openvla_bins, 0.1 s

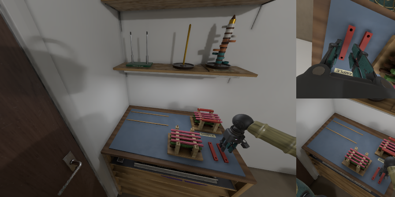R 519 328 660, 0 86 51, -99 -9 14, 33. Base. Camera 694, 0 -86 -51

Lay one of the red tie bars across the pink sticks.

128 129 129 128 128 128 74 128 128 128
